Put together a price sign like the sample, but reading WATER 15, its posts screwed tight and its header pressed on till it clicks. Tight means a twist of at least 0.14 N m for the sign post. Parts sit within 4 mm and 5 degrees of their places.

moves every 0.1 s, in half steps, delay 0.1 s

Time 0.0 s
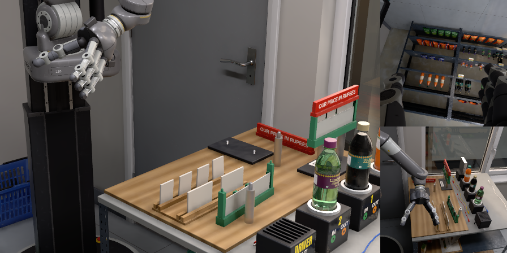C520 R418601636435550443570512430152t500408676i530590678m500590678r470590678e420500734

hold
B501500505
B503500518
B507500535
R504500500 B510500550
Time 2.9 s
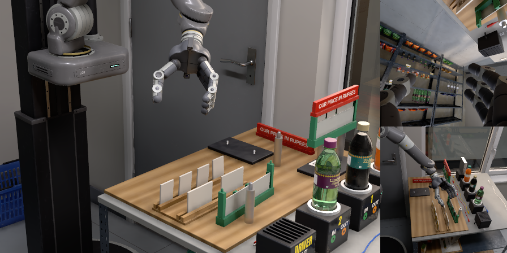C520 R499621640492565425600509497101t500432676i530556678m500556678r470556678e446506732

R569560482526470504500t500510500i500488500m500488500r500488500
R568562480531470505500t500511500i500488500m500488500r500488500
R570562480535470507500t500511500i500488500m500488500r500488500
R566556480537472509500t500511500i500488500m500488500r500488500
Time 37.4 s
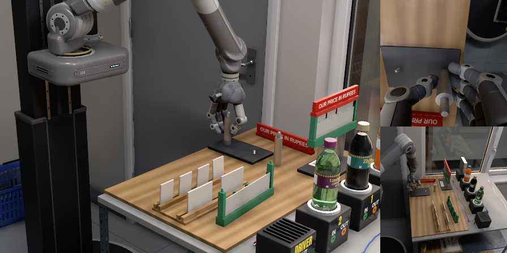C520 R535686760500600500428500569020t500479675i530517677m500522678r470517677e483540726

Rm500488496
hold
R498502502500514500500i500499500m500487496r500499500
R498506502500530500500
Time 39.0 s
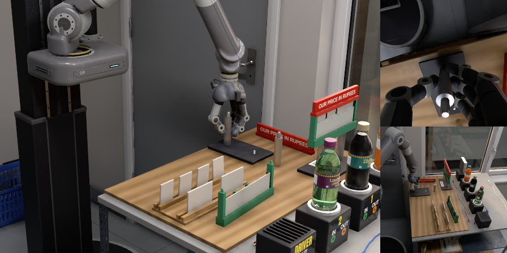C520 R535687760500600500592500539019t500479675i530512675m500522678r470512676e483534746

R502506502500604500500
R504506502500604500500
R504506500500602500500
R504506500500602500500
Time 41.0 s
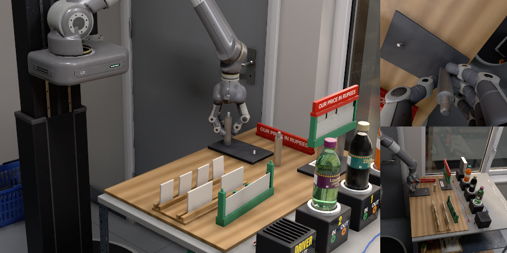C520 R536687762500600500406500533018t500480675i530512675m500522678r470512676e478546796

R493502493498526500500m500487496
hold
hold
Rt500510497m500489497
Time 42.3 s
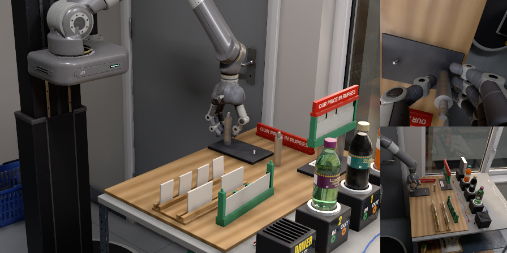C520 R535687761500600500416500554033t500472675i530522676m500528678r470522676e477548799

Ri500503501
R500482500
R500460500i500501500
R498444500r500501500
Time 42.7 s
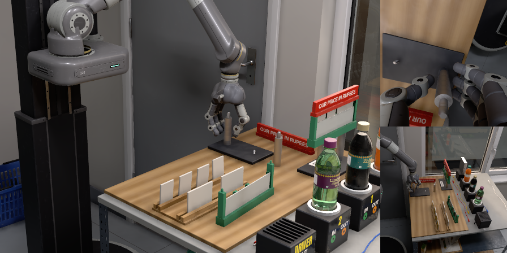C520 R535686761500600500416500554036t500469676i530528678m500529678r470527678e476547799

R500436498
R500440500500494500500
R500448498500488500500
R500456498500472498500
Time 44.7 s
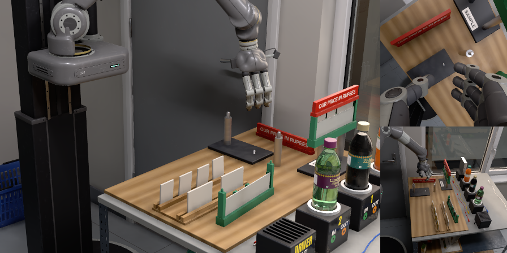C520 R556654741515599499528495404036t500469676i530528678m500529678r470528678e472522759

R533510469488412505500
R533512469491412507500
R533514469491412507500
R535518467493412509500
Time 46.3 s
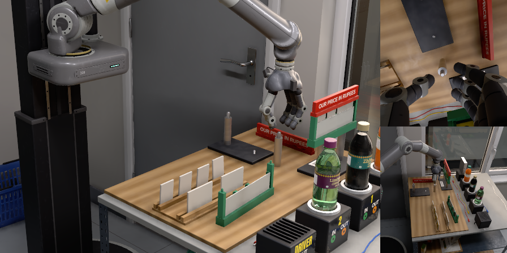C520 R574666724500600500590500543036t500470676i530528678m500529678r470528678e489548733

R498558498
R500560498
R500556500
R500548500
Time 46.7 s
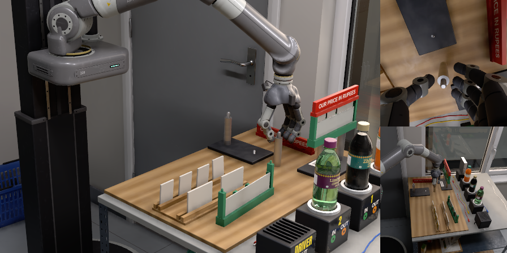C520 R574678723500600500590500543036t500470676i530528678m500529678r470528678e492555732

R498542500
R500532500
R500520500
R500510500
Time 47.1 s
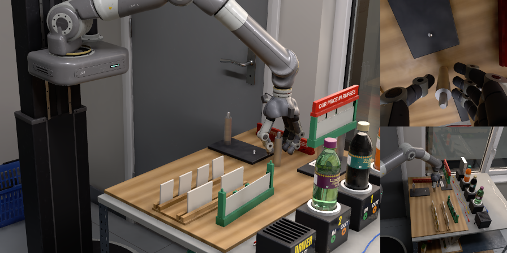C520 R574688723500600500590500543036t500469676i530528678m500529678r470528678e495561731

hold
hold
Rt500504500i500496500m500496500r500497500
Rt500505500i500495500m500495500r500496500
Rt500505500i500495500r500496500
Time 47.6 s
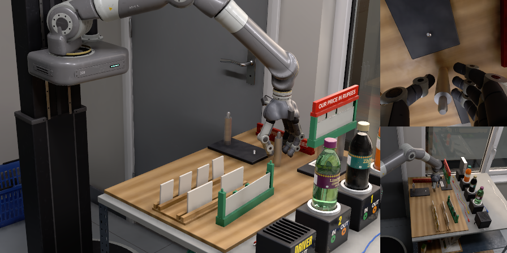C520 R574689724500600500590500543033t500471676i530527678m500527678r470527678e495562731

Rt500505500i500495500m500495500r500496500
Rt500505500i500495500m500495500r500496500
Rt500505500i500495500r500496500
Rt500501500i500495500m500500501r500496500
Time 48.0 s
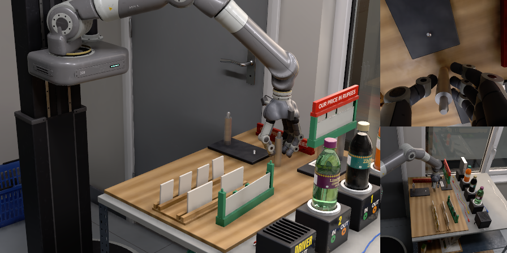C520 R574689724500600500590500543023t500476676i530521678m500522678r470522678e495562731

Rt500499500i500495500m500501500r500496501
Ri500495500r500496501
Ri500495500m500499499r500495500
Ri500495500r500494500
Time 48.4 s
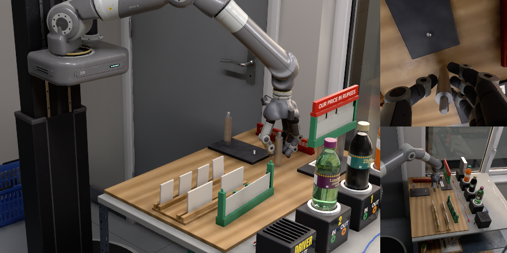C520 R574689724500600500590500543024t500476676i530515678m500523678r470518679e495562731

Ri500495500r500494500
Ri500495500r500494500
Ri500495500r500494500
Rt500502500i500499500r500499500
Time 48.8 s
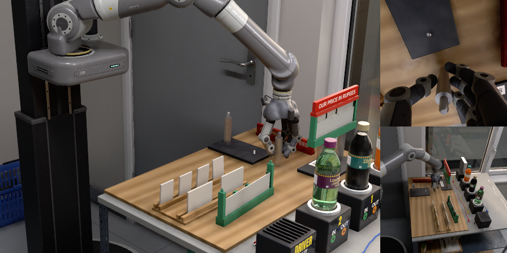C520 R574689724500600500590500543024t500475676i530509678m500523678r470511679e495562731

Rt500505498i500499499m500498499r500499499
Rt500508497i500499498m500496499r500499498
Rt500508497i500498498r500498498
R500496500i500498499m500495499r500498499
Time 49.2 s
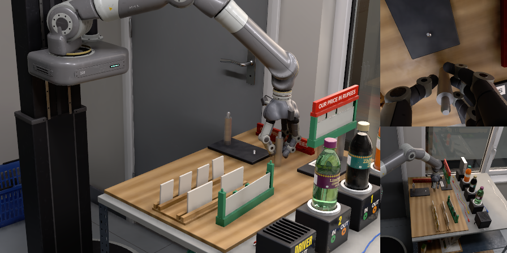C520 R574689724500600500590500543021t500478675i530507677m500523678r470509677e495562731

R500486500m500494499
R500472500m500493498
R498462500t500504499
R498458500m500492497
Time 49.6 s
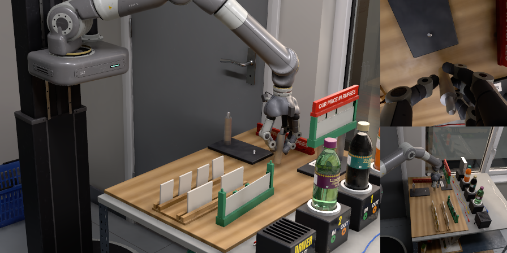C520 R574685724500600500590500543021t500480675i530506676m500524679r470507677e494560731

R500462500e493476511
R500472500
R500484500
hold
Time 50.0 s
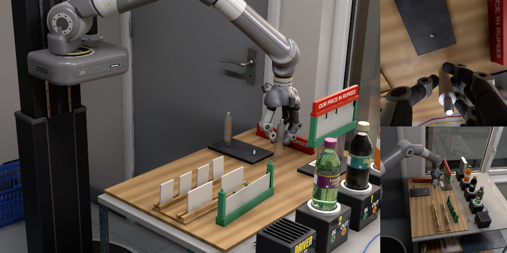C520 R574678724500600500590500543021t500479675i530506676m500523678r470507677e492554733

hold
hold
R496492502500484500500
R492484505500466500500
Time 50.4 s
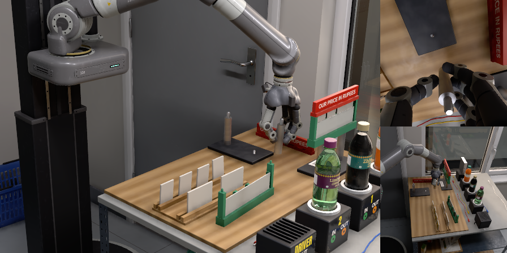C520 R574678724500600500589500545021t500479675i530506676m500523678r470507677e492554733

R489482511500450500500
R483486516500438500500
R480488518500426500500
R478488520500416500500
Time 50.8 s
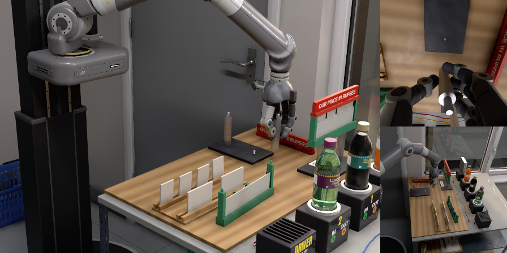C520 R571675726500600500563500578021t500479675i530506676m500523678r470507677e490550731

R476492520500414500500
R476494520500414502500
R478496520500412502500
R478498520500412500500
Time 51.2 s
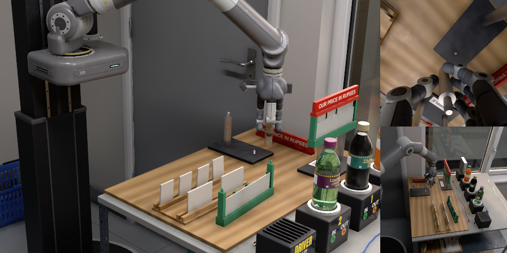C520 R566673731500600500500500600021t500479675i530506676m500523678r470507677e487546727

R478500518500412500500
R478500520500412500500
R478502520500414500500
R478504520500414502500
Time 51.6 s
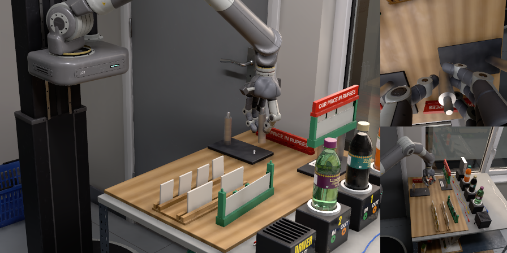C520 R561673735500600500437500577021t500479675i530506676m500523678r470507677e484544723

R478510518500420502500
R481514516502430500500
R487516511502442500500
R493516507500456500500
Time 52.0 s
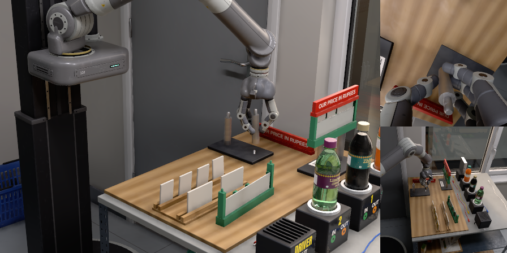C520 R557676739500600500404500529021t500479675i530506676m500523678r470507677e483544719

R496522502500476500500
R498524500
R500514498
hold
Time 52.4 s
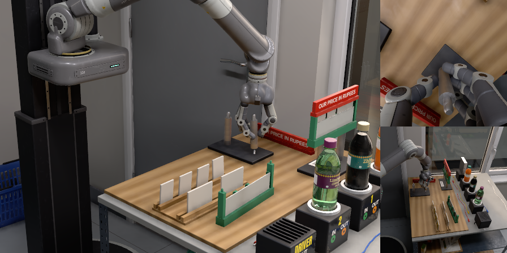C520 R556681740500600500401500513021t500479675i530506676m500523678r470507677e484547717

hold
R500506500500500500500
R500512500
R500514500
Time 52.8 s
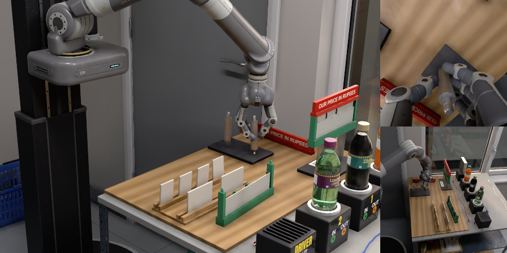C520 R556682740500600500401500514021t500479675i530506676m500523678r470507677e484548717

R500512500
R500510500
R502508500
Rt500504499m500491497
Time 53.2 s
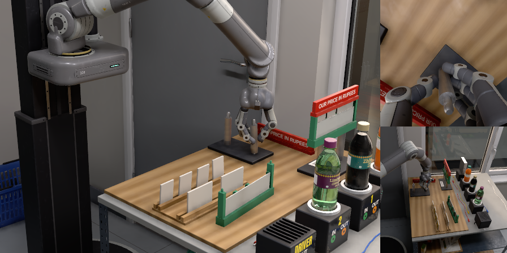C520 R557685740500600500401500514021t500478676i530506676m500522678r470507677e486550717

Rm500494498
hold
Rt500506498
R498502500500506500500t500507498i500499500m500493498r500499500
R498502500500544500500t500508498
R498502500500586500500
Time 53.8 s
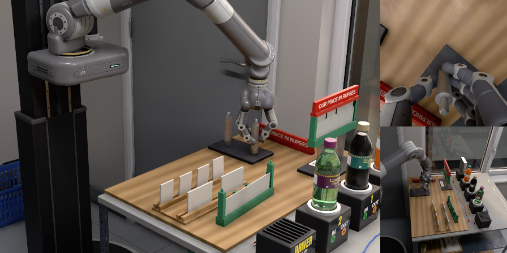C520 R557685740500600500401500515020t500478676i530505676m500522677r470507677e486550718

R498502500500604500500
R498502500500606500500
R500502500500606500500r500499500
R500502502500606500500m500492498
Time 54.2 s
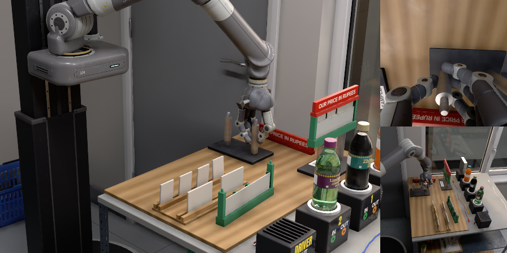C520 R557685740500600500436500577020t500478676i530505676m500522678r470506676e487548723

R500502502500606500500
R500502502500606500500
R500502502500606500500
R500502502500606500500
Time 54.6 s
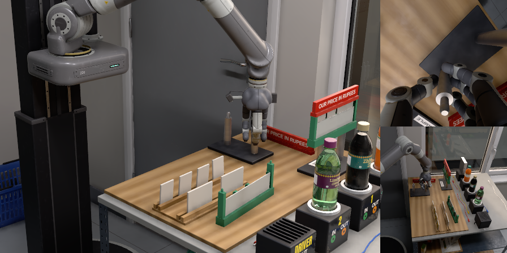C520 R556685739500600500512500599020t500479676i530505676m500522678r470506676e488545730

R500502502500606500500e506496546
R502502502500606500500
R502502502500606500500
R502502500500606500500
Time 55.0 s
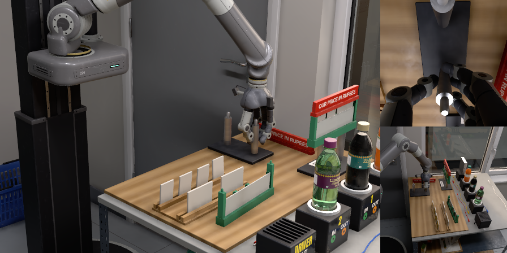C520 R556685740500600500581500559020t500479676i530505676m500522678r470506676e488544739

R502502500500606500500
R502502500498606500500
R502502500498604500500
R502502498500606498500
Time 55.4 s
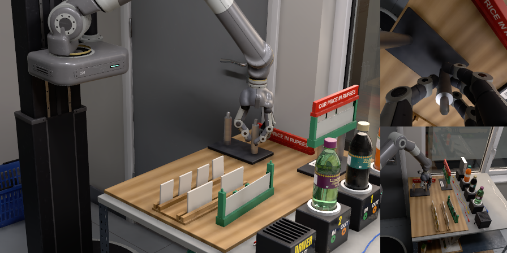C520 R556685740499600500598501482020t500479676i530505676m500522678r470506676e489544748

R502502498500606498500
R502502498500606500500
R502502498498606500500
R500502498498606500500
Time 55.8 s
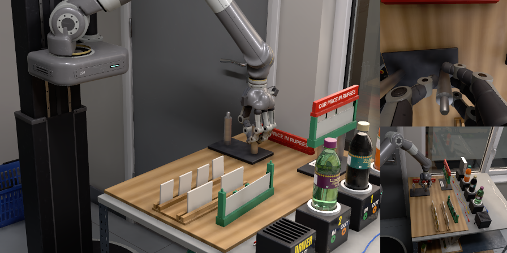C520 R556685740500600500555500416020t500479676i530505676m500522678r470505676e490545757

R500502498500606500500
R500502496500606500500
R500502496498606500500e503522552
R500502498498606500500
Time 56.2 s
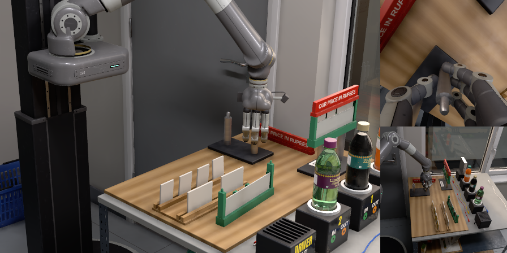C520 R557685740500600500477500403020t500478676i530505676m500522678r470505676e490548767

R498502498500606500500i500499500m500491498r500499500
R498504496500606500500
R498502498498606500500
R498502498498606500500t500508497m500491497
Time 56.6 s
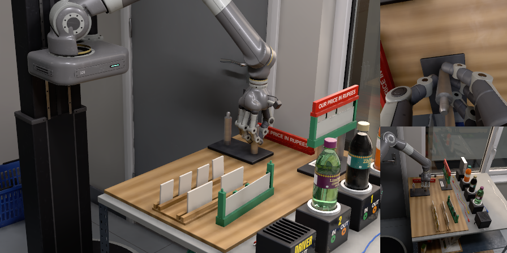C520 R557685740500600500413500450020t500478676i530504676m500522678r470505676e490553777

R498504498500606500500
R498504498500604500500
R498502500500606500500
R498504500500600500500t500506498m500493498
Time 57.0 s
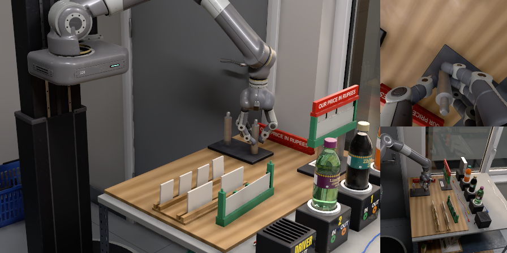C520 R557685740500600500404500528020t500478676i530504676m500522678r470505676e490560786

R498504500500572500500t500502499m500498499
R498502500500542500500t500499500i500501500m500501500r500501500
R500502500500518500500t500498500i500503500m500502500r500503500
Rt500497500i500504500m500503500r500504500
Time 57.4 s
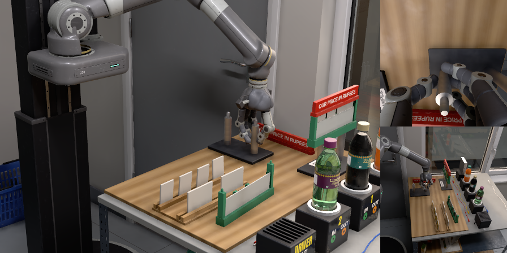C520 R557685740500600500434500575022t500478676i530504676m500523678r470505676e489565791

Rt500495500i500505500m500504500r500505500
Rt500491500i500518501m500508500r500518501
Rt500495500i500518501m500505500r500517501
Rt500498500i500515501m500501500r500514501
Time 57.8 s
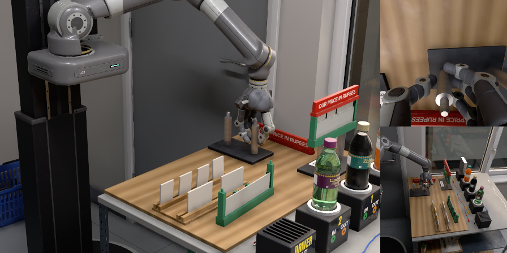C520 R557685740500600500435500576031t500473676i530511676m500527678r470512677e489565791

R498500500500494500500t500501500i500508501m500497500r500507501
R498500500500456500500e499492494
R500500500500416500500
R500500498500400500500
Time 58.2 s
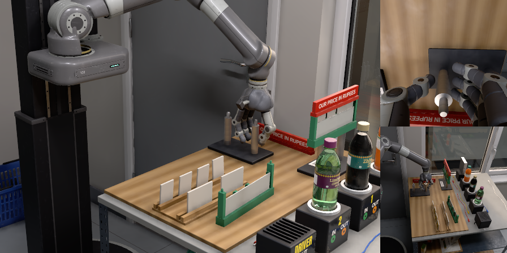C520 R556686740500600500424500565034t500471676i530526678m500528678r470526678e489564790

R500498498500398500500
R500498500500396500500
R500498502500396500500
R500500500500398500500
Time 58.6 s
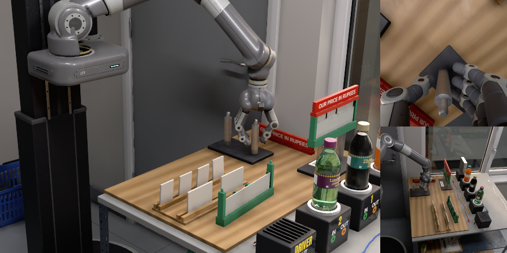C520 R556686740500600500400500492032t500471676i530526678m500527678r470526678e490557783

R500500500500398500500
R500498500500398500500
R500500500500398500500
R500500500500398500500
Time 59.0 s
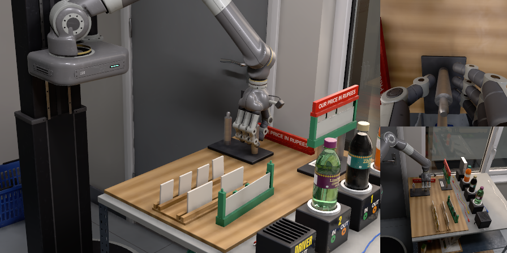C520 R557686740500600499436500423032t500471676i530526678m500527678r470526678e490551773

R498500500500398502500
R500498498500398502500
R500500498502398500500
R500498500502396500500
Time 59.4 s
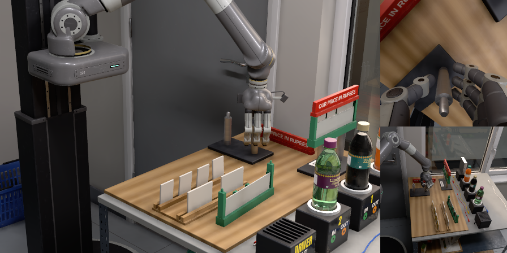C520 R557686740500600499511499401032t500471676i530526678m500527678r470526678e490547764

R498498500500396500500
R500500500500398500500
R500500500500398502500
R500500498500398502500
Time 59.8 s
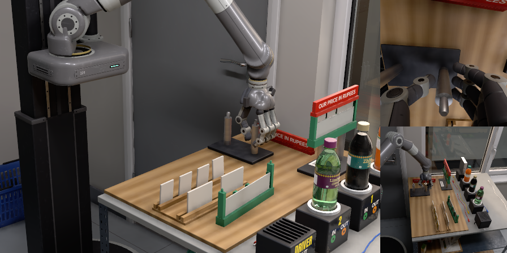C520 R557686740500600499580499440032t500471676i530526678m500527678r470526678e490545754

R500500500502398500500
R500500500502398500500
R498500500500398500500
R498500500500398500500e497500470
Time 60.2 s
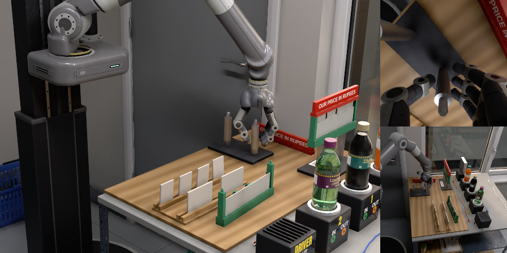C520 R557686740500600500599500515032t500471676i530526678m500527678r470526678e489544744

R500500500500398500500
R500500500500398500500
R500500498500398500500
R500500500500398502500
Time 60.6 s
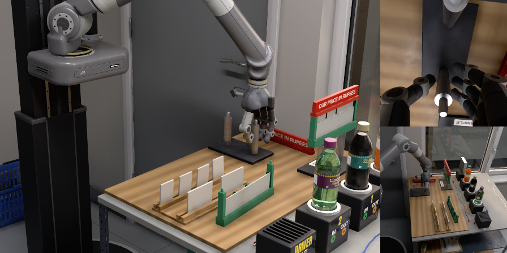C520 R557686740500600500558500582032t500471676i530526678m500527678r470526678e488545736

R500500500500398502500t500505500i500497500m500496500r500496500
R500500500500398500500i500496500r500495500
R498500500500398500500t500505500i500496500m500495500r500495500
R498500500500396500500t500505500i500496500m500495500r500495500
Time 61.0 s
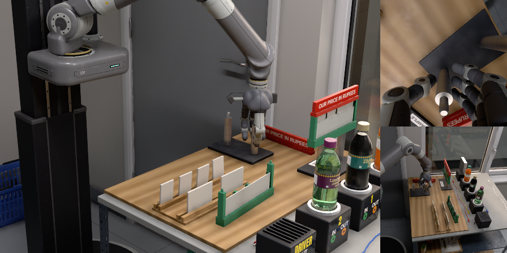C520 R557686740500600500482500598027t500474676i530524678m500524678r470523678e488547728

R500500500500402500500t500504500i500496500m500495500
R500500500500430500500t500502499i500501500m500499500r500499500
R500500500500462500500t500505498i500499500m500498499r500499499
R500500500500484500500t500509497i500498499m500496498r500498499
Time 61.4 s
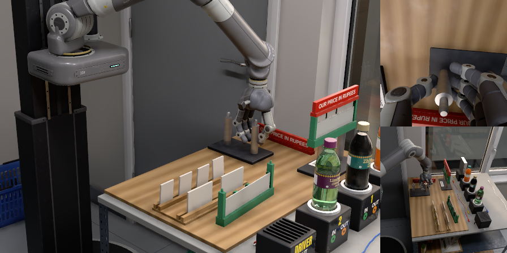C520 R557685740500600499423500564022t500477676i530521678m500522679r470519678e487549722

Rt500509497r500497499
Rt500509497i500496499m500494498r500497499
Rm500493498r500497499
R498498500500508500500m500492498
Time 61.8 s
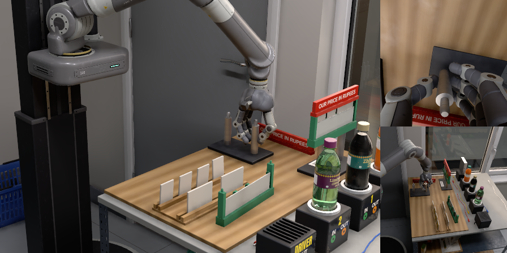C520 R557686740500600499418500558021t500479676i530519677m500523678r470517677e487549721

R498498500500544500500
R498500500500584500500t500509497
R498500500500600500500r500499500
R498498502500602500500
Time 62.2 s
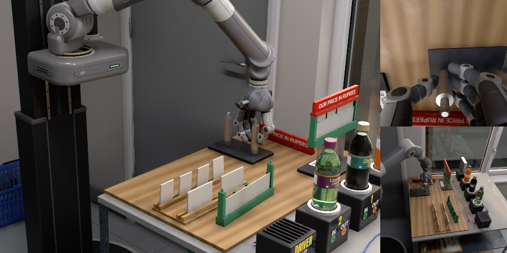C520 R557686739500600500442500582020t500479676i530517677m500522678r470515676e487548724

R498500502500602500500
R498500502500604500500
R500498502500604500500
R500500502500602498500e504490544
